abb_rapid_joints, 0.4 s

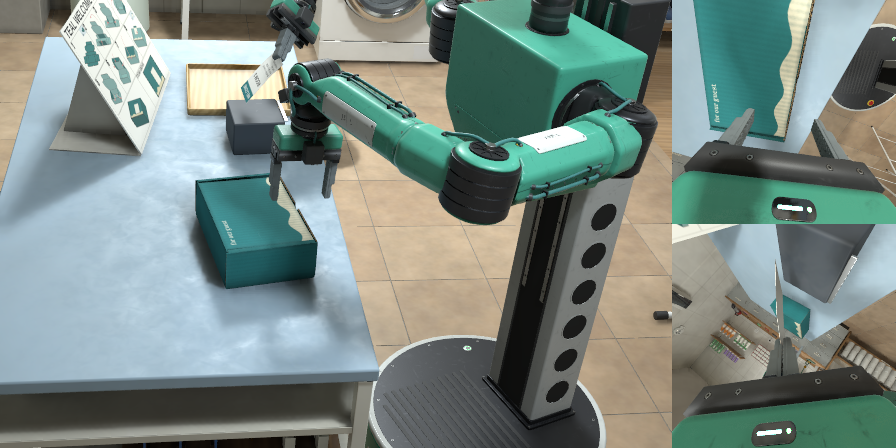R joints 86 118 -85 131 -40 42 -108, 397 -414 200, 61 65 -45, -69 16 -70, 0. L joints 98 21 -91 101 95 -89 -19, 543 7 133, 6 -2 -100, -99 16 -6, 85. Torso joints 580. Camera 1211 1299 993, -42 -73 -54, -89 45 8
T_ROB_R: MoveAbsJ [86.0,117.6,-84.6,130.9,-40.1,42.0,-107.5], vmax, fine, tool0;
T_ROB_R: g_MoveTo 0.2;
T_ROB_L: MoveAbsJ [98.2,20.8,-90.6,101.3,94.6,-89.2,-18.6], vmax, fine, tool0;
T_ROB_L: g_MoveTo 85.2;
Set_torso [580.0];

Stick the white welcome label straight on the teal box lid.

T_ROB_R: MoveAbsJ [83.8,114.0,-80.5,132.2,-42.8,39.4,-101.5], vmax, fine, tool0;
T_ROB_R: g_MoveTo 0.3;
T_ROB_L: MoveAbsJ [94.2,22.8,-86.5,91.5,97.3,-85.7,-29.7], vmax, fine, tool0;
T_ROB_L: g_MoveTo 34.7;
